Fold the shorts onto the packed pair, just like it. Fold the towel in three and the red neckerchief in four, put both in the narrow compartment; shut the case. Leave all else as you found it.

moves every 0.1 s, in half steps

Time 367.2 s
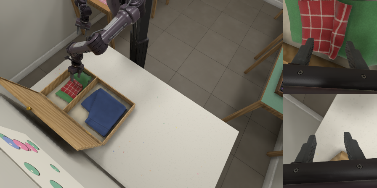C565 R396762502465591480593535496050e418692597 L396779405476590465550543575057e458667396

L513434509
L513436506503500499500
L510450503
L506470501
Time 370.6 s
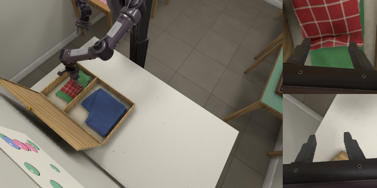C565 R396762502465591480593535496050e418692597 L394782401490598485432504573069e465678395

L502522501506478501500
L504526502504480500500
L507530508504484500500
L508528511502490501500
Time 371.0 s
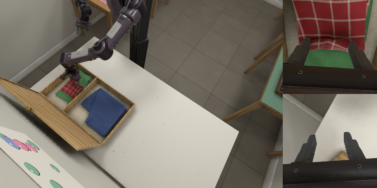C565 R396762502465591480593535496050e418692597 L395789401492599489420501560069e464682399

L509522513502496501500
L513516515
L513514515
L513514515
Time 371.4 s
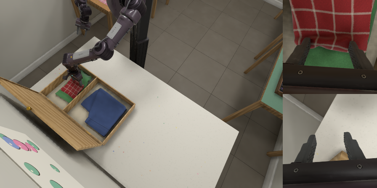C565 R396762502465591480593535496050e418692597 L397794405492599489419500558069e464685400

L510510512
L509508509
L506506505
L505504503
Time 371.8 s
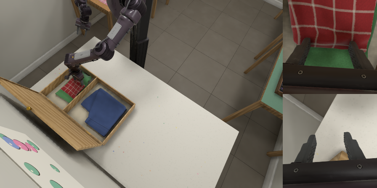C565 R396762502465591480593535496050e418692597 L398796407492599489419500558069e465686401

hold
hold
hold
L502488501
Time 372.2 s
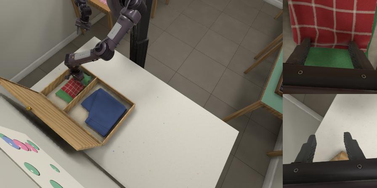C565 R396762502465591480593535496050e418692597 L398796407492599489419500558069e465686401

L502474501500500500497e495484491
L503456499497498501500
L503440499496498503495
L504432495493500505500
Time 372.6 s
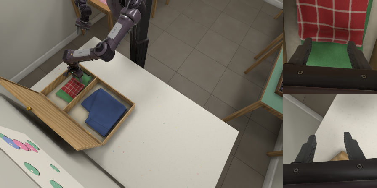C565 R396762502465591480593535496050e418692597 L398785406491599487418500558064e467681396

L506430492487500509497
L508430488482500514500
L511436487480500514500
L510454489480500513500
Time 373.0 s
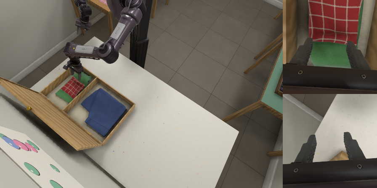C565 R396762502465591480593535496050e418692597 L400771404481594473418500558061e473675389

L507472495487500509500
L504486497
hold
hold
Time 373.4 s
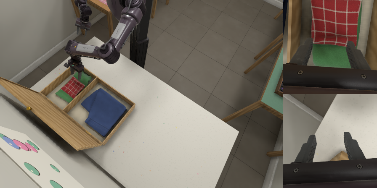C565 R396762502465591480593535496050e418692597 L400768403478593470418500558061e474674387

L502498501
L503496499500500500497
L503490495497500501500
L504482487496500503500
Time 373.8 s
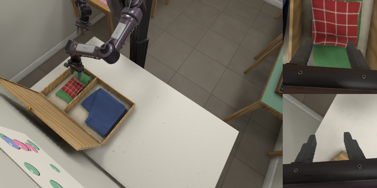C565 R396762502465591480593535496050e418692597 L400767402478592469418500558061e474674387

L506466474493500505500
L506448461489500508495
L506436452487502509500
L507428445484500510500
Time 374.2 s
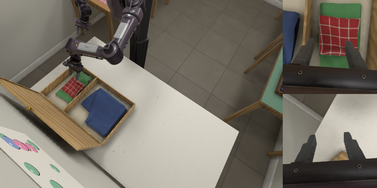C565 R396762502465591480593535496050e418692597 L401757395473589462419500558056e480669383

L508426444486500511500
L505426445486500511496e530460479
L503426444486500511500e530464484
L503426444485500508500e532472485
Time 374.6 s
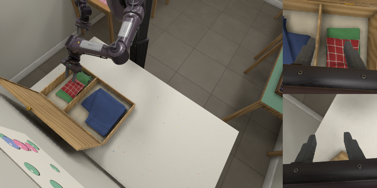C565 R396762502465591480593535496050e418692597 L402738380465580451419500558052e488661378

L506426443487500509500e535472488
L505424445487500509500
L505422445487500509500
L505420445487500509500
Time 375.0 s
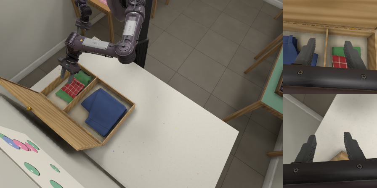C565 R396762502464591480593535496050e418692597 L402724369460573445419500559052e497655375

L504420446487500509500
L504420446488500510500
L502420445489500508500
L503422444488500507500
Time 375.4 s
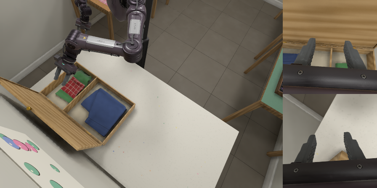C565 R396762502464591480593535496050e418692597 L403704355455564438419500559052e505650374

L500426442489500508500
L495432442489500508500
L490438439489500508500
L486446437489500508500
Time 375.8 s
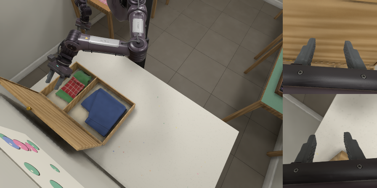C565 R396762502464591480593535496050e418692597 L401689341452556433419500559052e510647374

L480452432489500508500e499488502
L475456430489500508500
L473462433490500506500
L475472441493500505500
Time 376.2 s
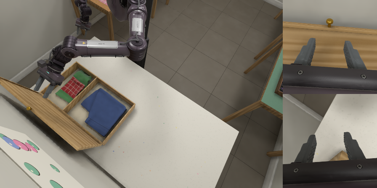C565 R396762502464591480593535496050e418692597 L395681325449549429419501558052e509645374

L480480459496500505500
L489488477496500503500
hold
L502496501
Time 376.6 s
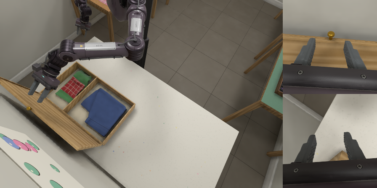C565 R396762502464591480593535496050e418692597 L393679320449547428419500558052e507645374

hold
L501498503
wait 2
L500498504
L501498507
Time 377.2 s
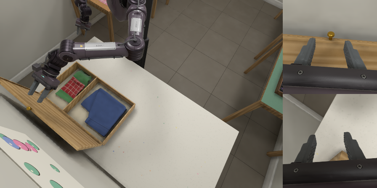C565 R396762502464591480593535496050e418692597 L393679320449547428419500558052e507645374

hold
hold
L501498503
hold
L498500499500500500496
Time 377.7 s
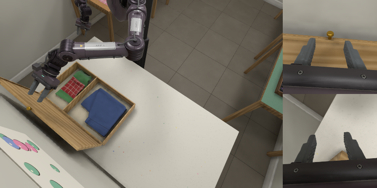C565 R396762502464591480593535496050e418692597 L393679320449547428419500558052e506645374

L495504493
L489510486500500500490
L482518478
L477522473500500500485
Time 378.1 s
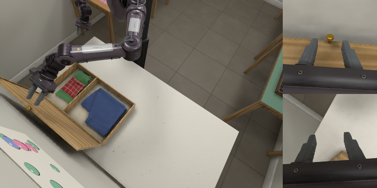C565 R396762502464591480593535496050e418692597 L389683315449547428419500558037e503646374

L477522471
L480516477499500502497
L487510485
L495506493
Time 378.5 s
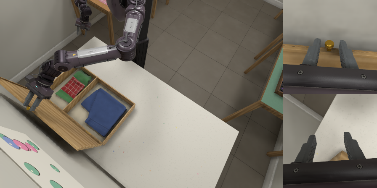C565 R396762502464591480593535496050e418692597 L385687310449547428419500558034e498648375

hold
hold
hold
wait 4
L504496502
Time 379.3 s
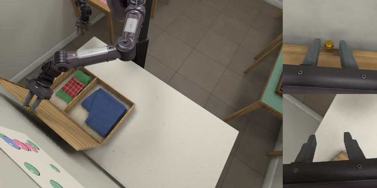C565 R396762502464591480593535496050e418692597 L385687310448547428419500558034e497648375

hold
hold
hold
L501498503500500500492
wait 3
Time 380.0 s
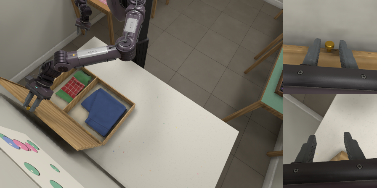C565 R396762502464591480593535496050e418692597 L385687310448547428419500558027e497648375

hold
hold
L503496504500500500491
hold
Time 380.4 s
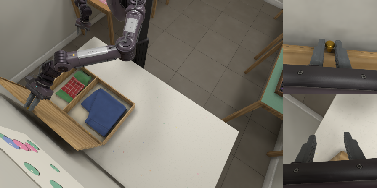C565 R396762502464591480593535496050e418692597 L385687310449547428419500558018e497648375

L500496504500500500491
hold
hold
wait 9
L503496508500500500500
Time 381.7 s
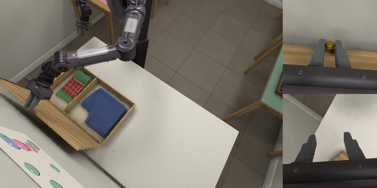C565 R396762502464591480593535496050e418692597 L385687310449547428419500558017e497648375

L506496514501500498500
L512494521504500497500
L517492529504500497500
L520492532504502495500
